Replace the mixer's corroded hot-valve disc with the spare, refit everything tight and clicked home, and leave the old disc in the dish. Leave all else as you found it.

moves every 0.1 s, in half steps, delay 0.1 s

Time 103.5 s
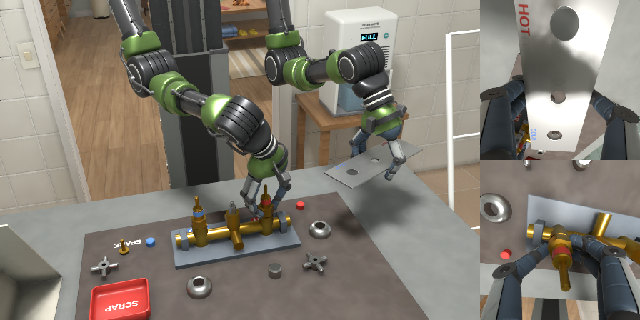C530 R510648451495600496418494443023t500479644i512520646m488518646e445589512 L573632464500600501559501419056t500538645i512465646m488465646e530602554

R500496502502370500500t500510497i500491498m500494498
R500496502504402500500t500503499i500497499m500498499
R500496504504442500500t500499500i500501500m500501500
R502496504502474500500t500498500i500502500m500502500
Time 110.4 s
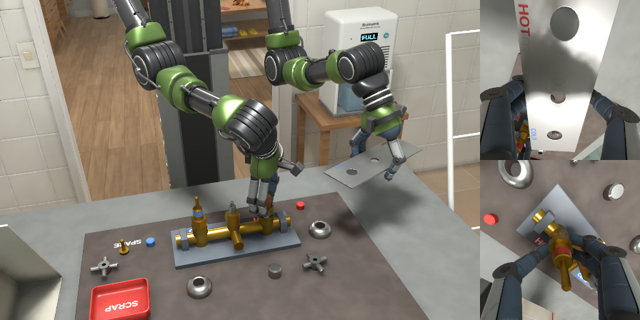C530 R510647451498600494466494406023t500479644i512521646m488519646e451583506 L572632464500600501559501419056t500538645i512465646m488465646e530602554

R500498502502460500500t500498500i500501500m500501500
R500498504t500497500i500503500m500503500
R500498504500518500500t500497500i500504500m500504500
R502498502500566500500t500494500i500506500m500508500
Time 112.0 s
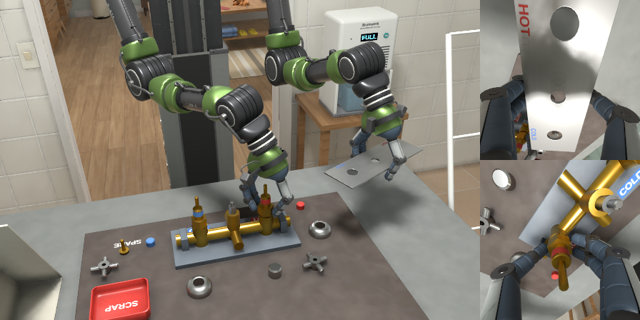C530 R510647451496600503416495555033t500474645i512525647m488525647e440596523 L573632464500600501559501419056t500538645i512465646m488465646e530602554

R498498502500480502500t500504500i500495500m500495500
R496498504500432500500t500498501m500495500
R496498504500392500500t500501500i500499500m500499500
R496498502500372498500t500508497i500495498m500496498
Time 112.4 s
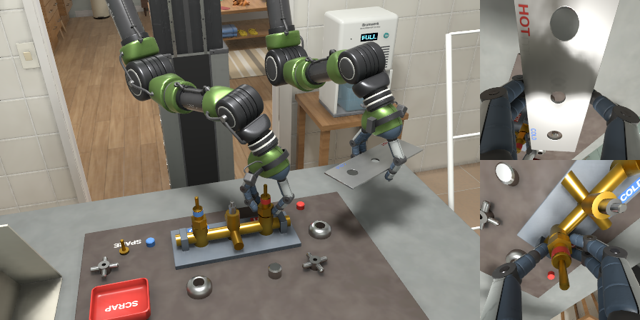C530 R510647451494600503409494540028t500476646i512522647m488520647e441596523 L573632464500600501559501419056t500538645i512465646m488465646e530602554

R500498500500364498500t500515495i500491497m500493497
R500498500502364498500t500516494i500489496m500491496
R500496502502364498500m500491497
R498496502502364498500m500490497
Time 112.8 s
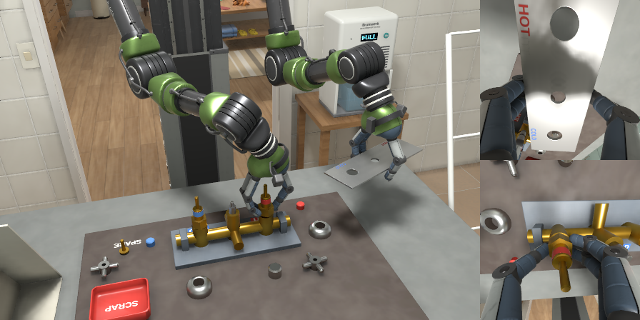C530 R510648451494600498408493461025t500478644i512522646m488520646e443591515 L573632464500600501559501419056t500538645i512465646m488465646e530602554

R498494502502364498500t500513496i500488497
R500494502502364500500
R500494502502384500500t500507498i500494499m500495499
R502494504502422500500t500500499i500500499m500500501
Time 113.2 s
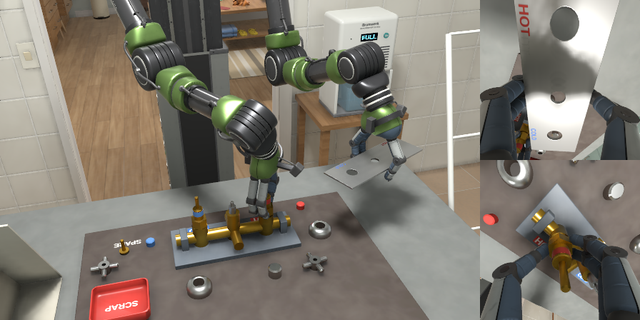C530 R510647451498600494466494406025t500479644i512522646m488519646e450583506 L572632464500600501559501419056t500538645i512465646m488465646e530602554

R502494504502460500500t500499500i500501500m500501500
R502496504502484500500t500497500i500503500m500503500
Rt500496500i500503500m500503499
Rt500494500i500505500m500506499
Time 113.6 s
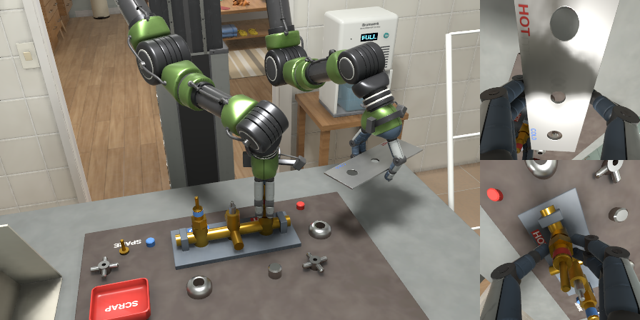C530 R510647451500600495491495401030t500476644i512524646m488523647e454578503 L573632464500600501559501419056t500538645i512465646m488465646e530602554

Rt500495501m500506500
Rm500506500
R496498502500524500500t500498501m500502501
R496498500498568500500
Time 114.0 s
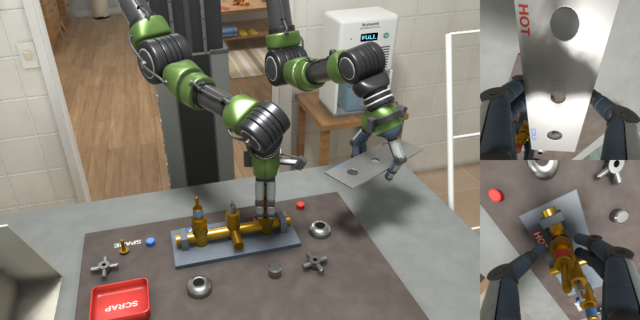C530 R511647451499600495491495401040t500471645i512528646m488529646e455577503 L573632464500600501559501419056t500538645i512465646m488465646e530603554

R496498500498608500500
R496498502500628500500
R498498504500634498500
R498498504500634498500
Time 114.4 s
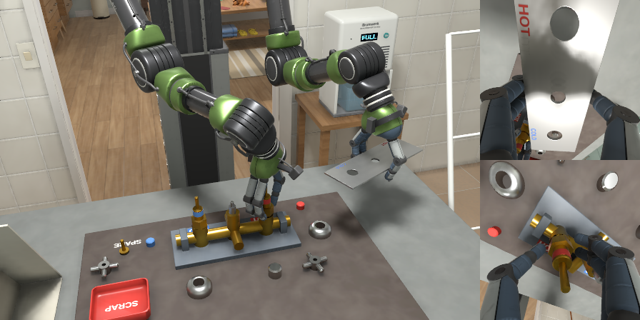C530 R510647450495600496434494425042t500470646i512529646m488529647e449584507 L573632464500600501559501419056t500538645i512465646m488465646e530603554

R498498504500636498500
R498498502500636498500
R498498502498634500500
R498498502498634500500
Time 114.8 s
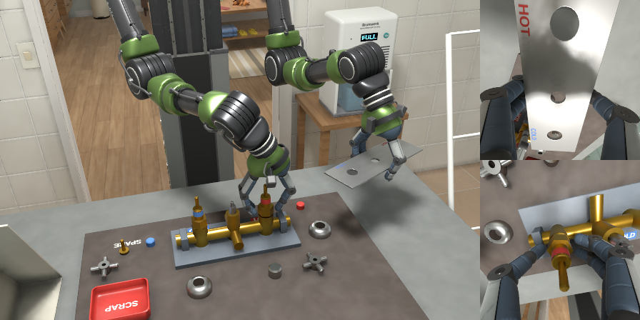C530 R510647451494600501400494499042t500470646i512529646m488529647e442593517 L573632464500600501559501419056t500538645i512465646m488465646e530602554

R500498502498612498500t500505500i500492500m500494500
R500498502496576498500i500490500
R500498500496540500500t500505500i500495500m500494500
R498500502498516500500t500505500i500495500m500494500
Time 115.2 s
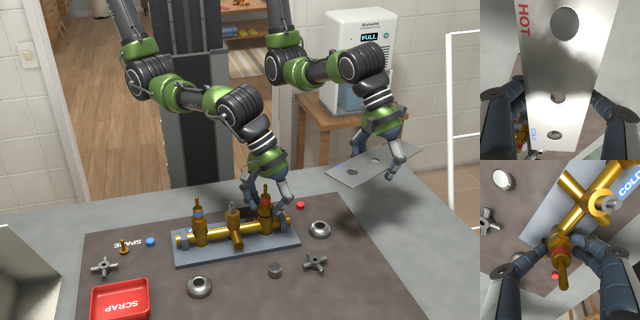C530 R510647451496600503418495557032t500474646i512522647m488525647e440596523 L573632464500600501559501419056t500538645i512465646m488465646e530602554

R498500502500480500500t500505500i500501500m500495500
R498500504500432500500t500501500i500499500m500499500
R496498504500392502500t500506498i500494498m500496498
R496498504500372500500t500512496i500489497m500492497
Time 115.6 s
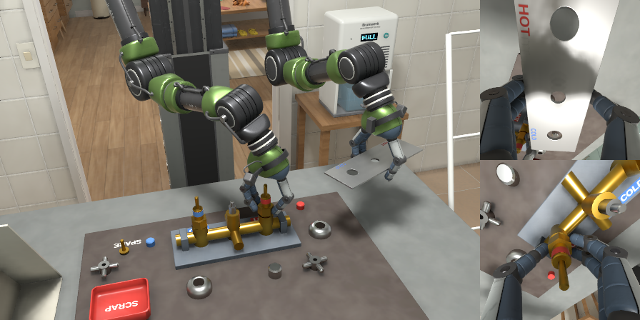C530 R510647451495600502409494540028t500476646i512523647m488521647e441596523 L573632464500600501559501419056t500538645i512465646m488465646e530602554

R498498502502366498500t500515494i500488496m500490496
R498498502502364498500
R498496502502364498500t500515495i500487496m500490497
R498496502502364498500t500514495
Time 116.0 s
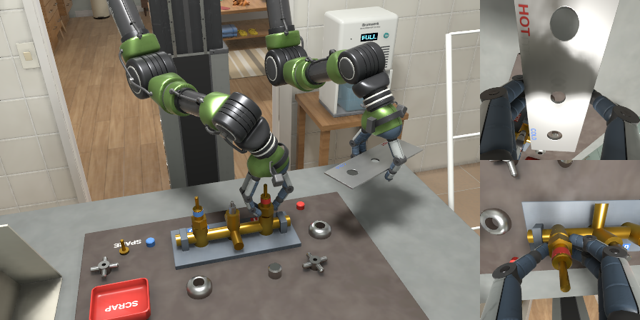C530 R510647451494600497408493461025t500478645i512521646m488520646e443592515 L573632464500600501559501419056t500538645i512465646m488465646e530602554

R500496502502364498500
R500496502502364500500
R500496504502386500500t500507498i500493498m500495499
R500494504502424500500t500500501i500500501m500499500
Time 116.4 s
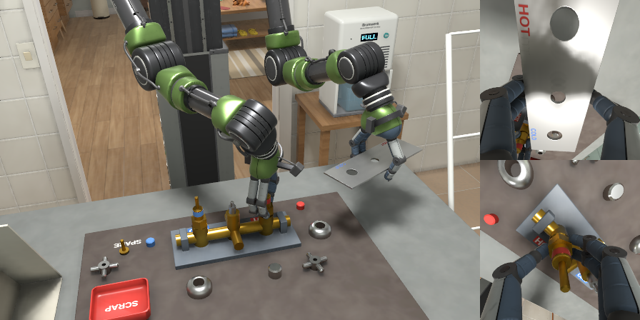C530 R510647451498600494457494410025t500478645i512521646m488519646e450583506 L572632464500600501559501419056t500538645i512465646m488465646e530602554

R500496504502460500500t500498500i500501500m500501500
Rt500497500i500502500m500502500
R500498504500518502500t500496499i500503499m500503499
R500498502498568502500t500495500i500506500m500506500
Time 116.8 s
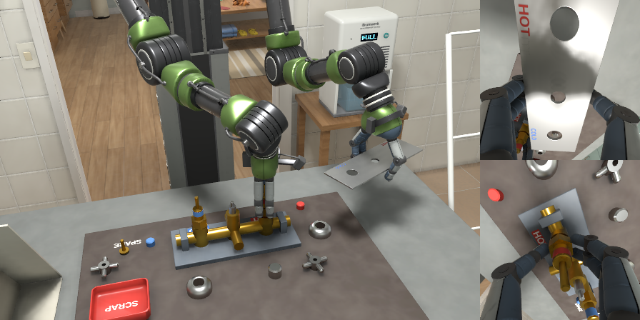C530 R510647451500600495490495401030t500476645i512524647m488523647e454578503 L573632464500600501559501419056t500538645i512465646m488465646e530603554

R500498502498608502500t500495501i500505500m500507500
R498498502500628500500
R496498502500634498500m500503500
R496498502500636498500t500499500
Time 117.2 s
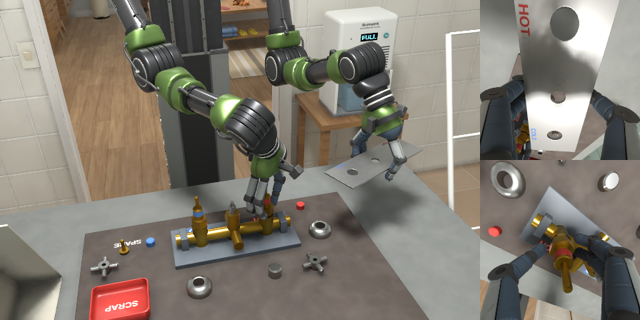C530 R511647451496600495442494419040t500471646i512529647m488529646e449584508 L573632464500600501559501419056t500538645i512465646m488465646e530603554

R498498502500636498500
R498498502498634498500m500499500
R498498502498634500500
R498498502498634500500
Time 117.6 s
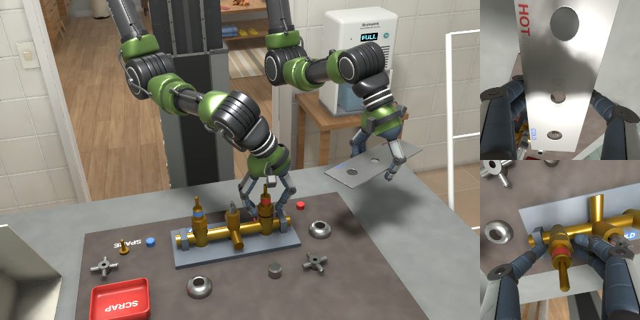C530 R510647451494600501400494499042t500470646i512529647m488530646e442593517 L573632464500600501559501419056t500538645i512465646m488465646e530602554

R500498502498614498500t500505500i500492500m500492500
R500498500496576498500i500490500m500490500
R500498500496538498500t500505500i500495500m500495500
R498500502498516500500t500505500i500495500m500495500
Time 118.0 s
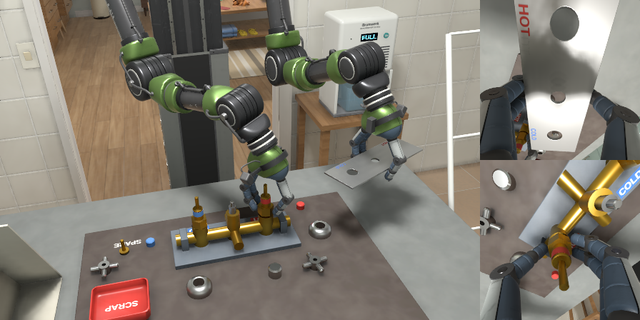C530 R511647451496600503418495557031t500474646i512523647m488522647e441596523 L573632464500600501559501419056t500538645i512465646m488465646e530602554

Rt500505500i500499500m500499500
Rt500502499i500498499
R498498502t500506497i500494498m500495498
Rt500510496i500490497m500491497
R496498502500474500500t500512496i500489497m500490497
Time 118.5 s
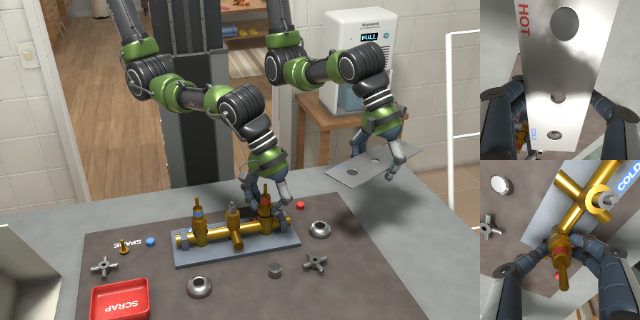C530 R511647451496600503421495561027t500477645i512522646m488521646e441596524 L573632464500600501559501419056t500538645i512465646m488465646e530602554

R496498504500430500500t500512496i500489497
R496498504500392500500t500513496i500489497
R498498502500372500500t500514495i500489496m500492497
R498496502502366498500
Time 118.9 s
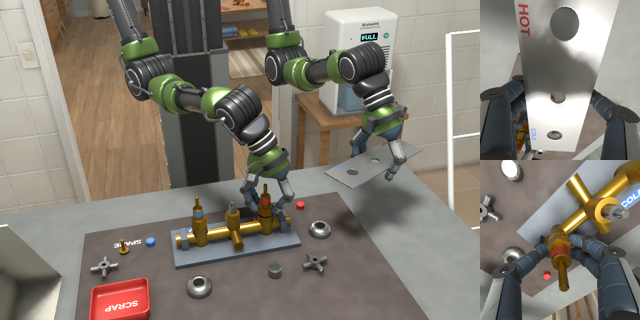C530 R510647451494600502405494531024t500478645i512520646m488518646e441595522 L573632464500600501559501419056t500538645i512465646m488465646e530602554

R498496502502364498500
R498496502502364498500t500513496
R498496502502364498500
R498496502502364498500
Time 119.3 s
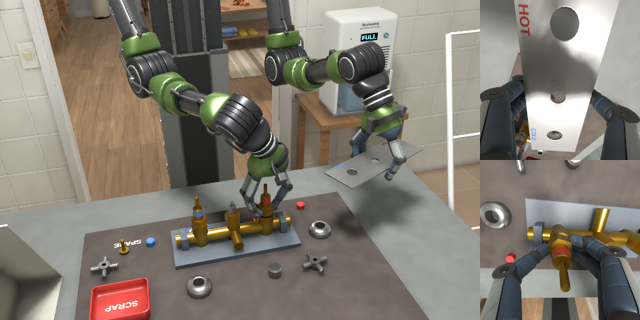C530 R510647451494600497413494452024t500479644i512521646m488519646e445590513 L573632464500600501559501419056t500538645i512465646m488465646e530602554

R498496502502364500500
R500496504502384500500t500507498i500494498m500496499
R500496504502422500500t500501500i500500501m500500501
R500496504502460500500t500498500i500501500m500501500
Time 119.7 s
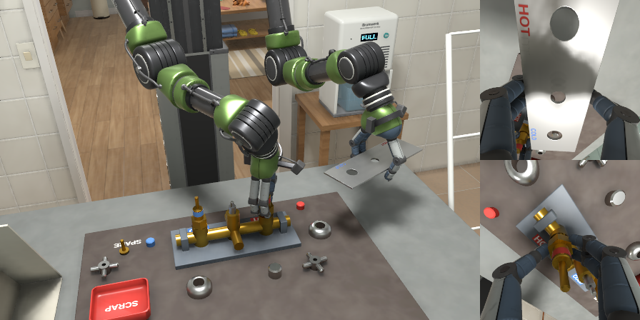C530 R510647451498600494466494406024t500479644i512521646m488519646e452580504 L572632464500600501559501419056t500538645i512465646m488465646e530602554

Rt500497500i500502500m500502500
R500498504500520502500t500496500i500503500m500503500
R500498502498566502500t500494500i500506500m500507500
R500498502498606500500m500508500
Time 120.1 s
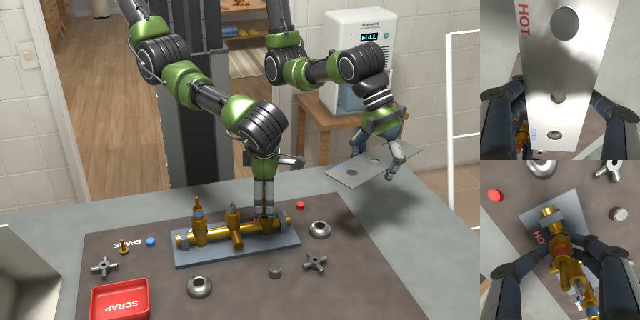C530 R510647451500600495490495401029t500476645i512523647m488521646e454578503 L572632464500600501559501419056t500538645i512465646m488465646e530602554

R498498502500628500500t500496501m500507500
R496498502500634498500m500503500
R496498502500636498500
R498498502500636498500
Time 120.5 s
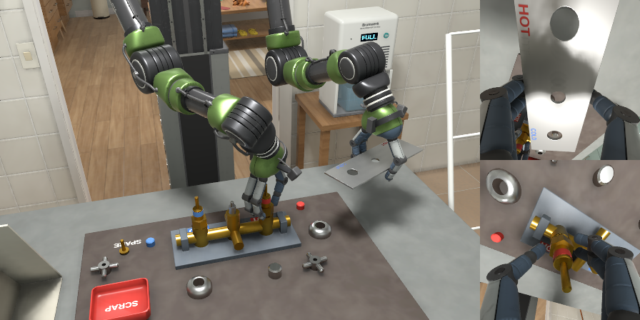C530 R511647451495600496426494433042t500470645i512529647m488529646e447587510 L573632464500600501559501419056t500538645i512465646m488465646e530603554

R498498504498634498500
R498498502498634498500
R498500502498634500500
R500498502498614498500t500509500i500491500m500492500
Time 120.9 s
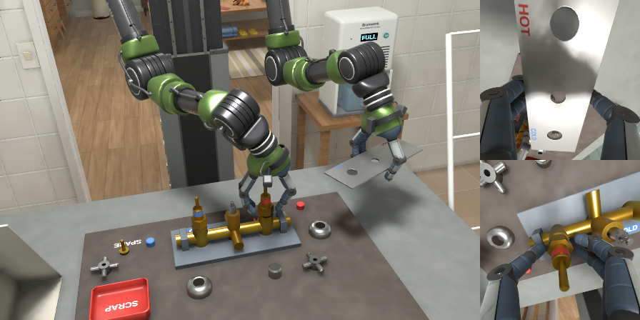C530 R510647451494600501401494509042t500470646i512529647m488529646e441594519 L573632464500600501559501419056t500538645i512465646m488465646e530602554

R500498502498576498500t500502500i500498500m500499500
R500498500498538498500t500507498i500494499m500495499
R498500502498516500500t500505500i500495500m500496500
R496498502498482502500t500505500
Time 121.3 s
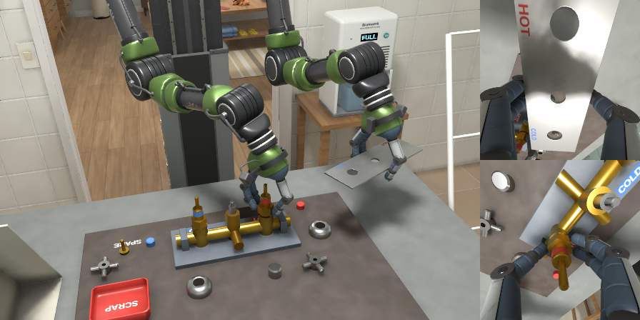C530 R511647451496600504419495558034t500474645i512525647m488526646e441596523 L573632464500600501559501419056t500538645i512465646m488465646e530602554

R496498504500438502500t500498501i500496500
R496498504500402502500i500501500m500496501
R498498504500384500500t500506499i500496499m500498500
R500496502500378498500t500514496i500492498m500494498
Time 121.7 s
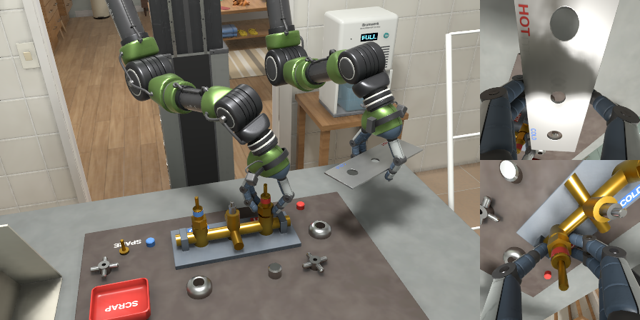C530 R510647451494600502406493534030t500475646i512522647m488522646e441595522 L573632464500600501559501419056t500538645i512465646m488465646e530602554

R498496502502378498500t500519493i500487496m500491496
R498496502502378498500t500517494
R496494502502378498500t500516494i500487496m500490497
R496494504502396498500
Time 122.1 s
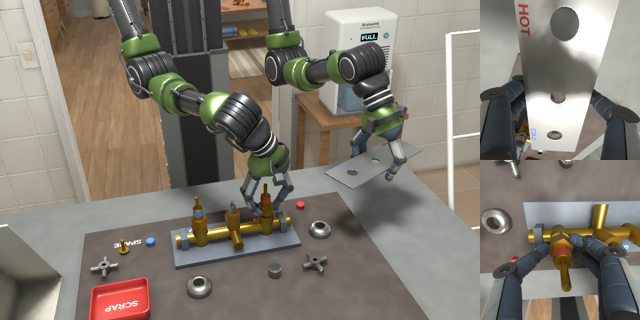C530 R510647451494600497408494461025t500478645i512521647m488520646e444591514 L573632464500600501559501419056t500538645i512465646m488465646e530602554

R498494504502430498500
R498492502502464500500t500515495
R498488502t500513496i500488496m500491497
R498486502500494500500t500510497i500490497m500493498
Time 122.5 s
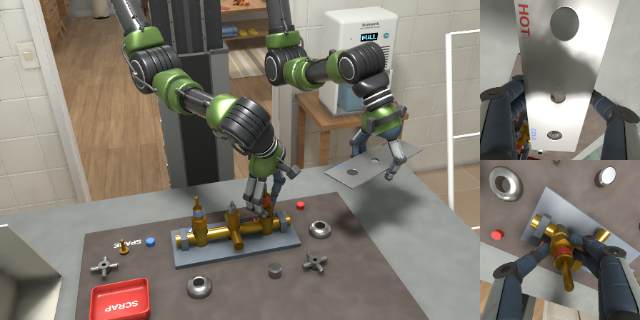C530 R510647451497600496437495422025t500479645i512521647m488520646e448585508 L573632464500600501559501419056t500538645i512465646m488465646e530603554

hold
R498494502500500500500
hold
Rt500512496i500489496m500492497
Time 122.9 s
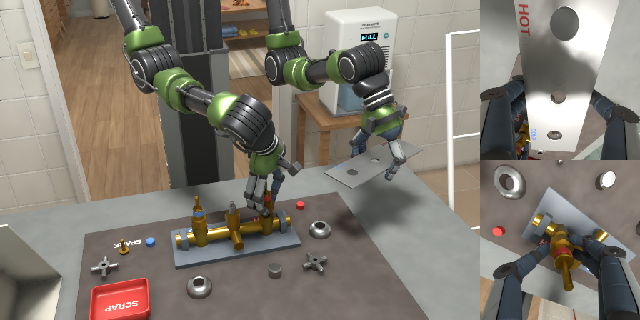C530 R510645451497600496439495421025t500478645i512521647m488520646e448585508 L573632464500600501559501419056t500538645i512465646m488465646e530603554

Rt500514495i500488496m500491497
R496488502i500487496m500490497
R496472502i500488496m500491497
R496458500500504500500t500513496
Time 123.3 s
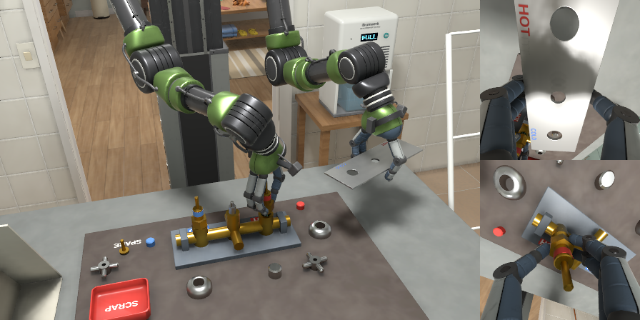C530 R510644451497600496439495421025t500479645i512521647m488520646e448585508 L573632464500600501559501419056t500538645i512465646m488465646e530602554

R494454494500510500500
R487464479500522500500i500489497m500492498
R479482463500538500500t500512496
R474502449500552498500
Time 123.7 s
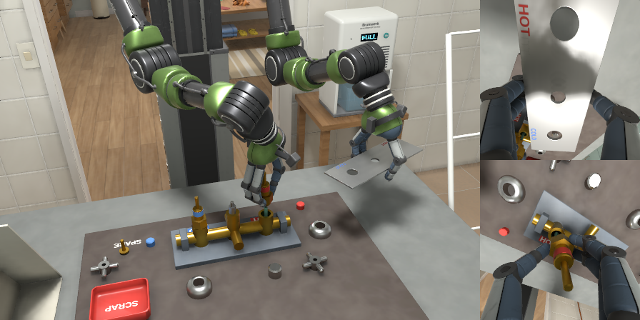C530 R509638449496600497432495427025t500479645i512521647m488520646e448585507 L573632464500600501559501419056t500538645i512465646m488465646e530602554

R468520439500562498500
R467532435500566498500
R467538433498568500500
R467542435498570500500
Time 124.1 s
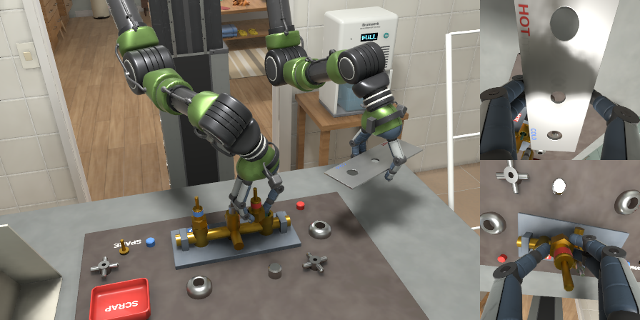C530 R505642438496600499410496456025t500479645i512521647m488520646e445584504 L573632464500600501559501419056t500538645i512465646m488465646e530602554

R467546435498570500500
R467548435498568500500
R469550435498566500500
R472554445498556500500
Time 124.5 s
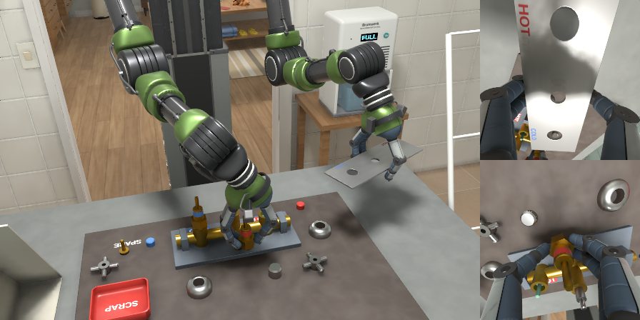C530 R499650426495600501400495497025t500479645i512521647m488520646e442583501 L573632464500600501559501419056t500538645i512465646m488465646e530603554

R480556461498540500500
R487550479498524502500
R492534492
R496518500
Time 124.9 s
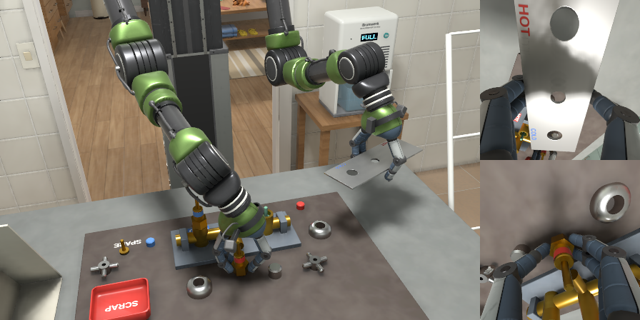C530 R496659419495600502402495520025t500479645i512521647m488520646e443578495 L573632464500600501559501419056t500538645i512465646m488465646e530603554

hold
R498500504498500500500
hold
hold
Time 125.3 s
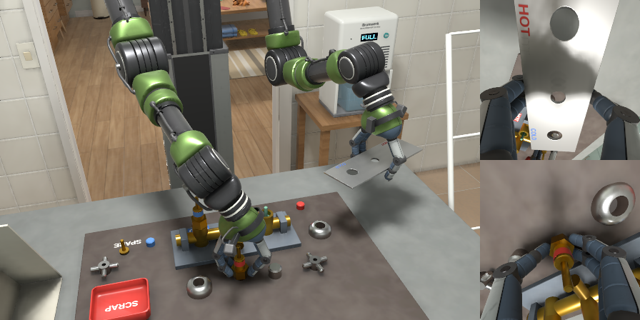C530 R496662418494600501403494522025t500479645i512521647m488520646e444576494 L573632464500600501559501419056t500538645i512465646m488465646e530603554

Rt500509497i500491497m500494498
R496500504t500503499i500497499m500498499
Rt500499500i500501500m500501500
Rt500498500i500502500m500502500
Rt500497500i500504500m500504500
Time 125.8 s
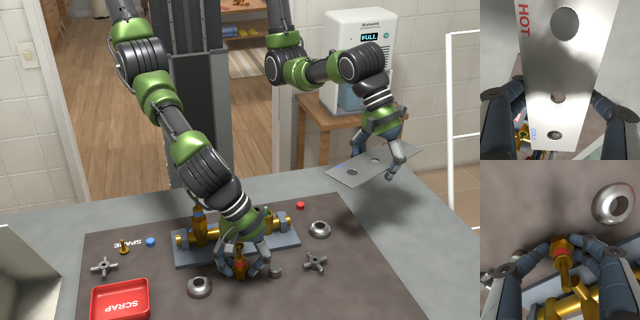C530 R496662418494600501403494522026t500478645i512522647m488521646e444577494 L573632464500600501559501419056t500538645i512465646m488465646e530602554

Rt500496500i500505500m500505500
Rt500492500i500508500m500507500
Ri500506500m500506500
Rt500496501
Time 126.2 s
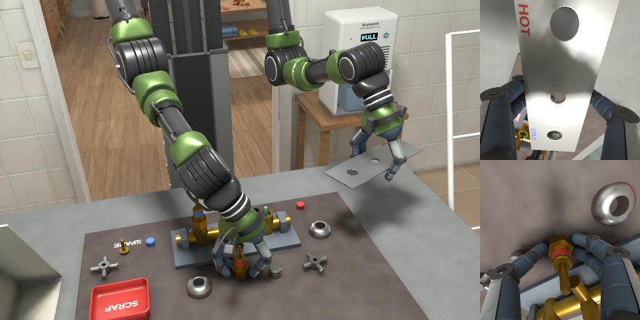C530 R496662418494600501403494521037t500473645i512527647m488526646e444577494 L573632464500600501559501419056t500538645i512465646m488465646e530603554

Rt500499500
R498496502
R498484502
R498468502
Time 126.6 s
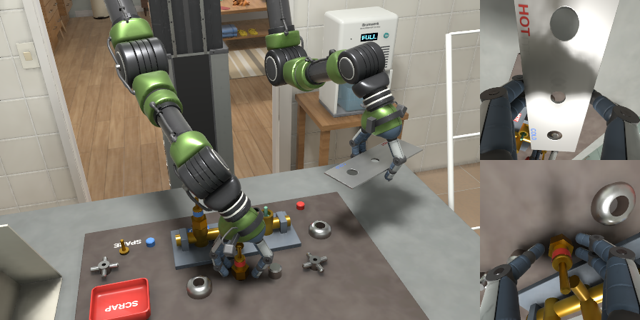C530 R496662418494600501403494521044t500469645i512531647m488530646e444577494 L573632464500600501559501419056t500538645i512465646m488465646e530603554

R498450504
R498436506t500504500i500495499m500497500
R502432512500498500500t500512501i500488500m500489501
R507434524498496500500t500512500i500488500
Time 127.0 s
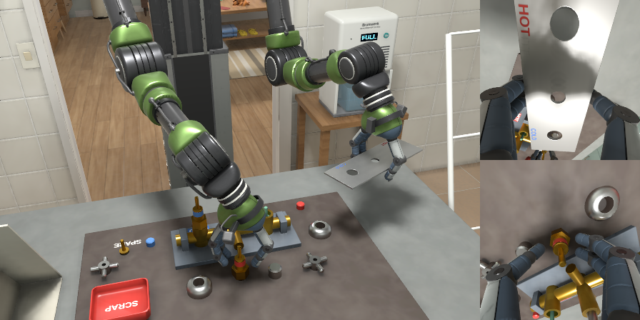C530 R496653419495600501402494521041t500470645i512529646m488529646e442580497 L573632464500600501559501419056t500538645i512465646m488465646e530603554

R518444551498490502500t500502500i500499500m500499500
R529452575496486506500t500506498i500494499m500495499
R540460598494482508500t500502499i500498499m500497499
R544466608494480508500t500508498i500494499m500493499
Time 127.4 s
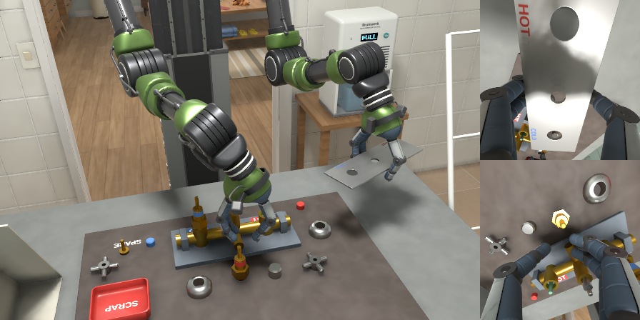C530 R500644428493600498401493515025t500479645i512521646m488521646e441586504 L573632464500600501559501419056t500538645i512465646m488465646e530603554

R545478612494478508500t500510497i500493498m500492498
R542488606494478510500t500510497i500492498m500492498
R533498585496482508500t500498501i500501500m500500501
R524504561498488506500t500492503i500504502m500504502
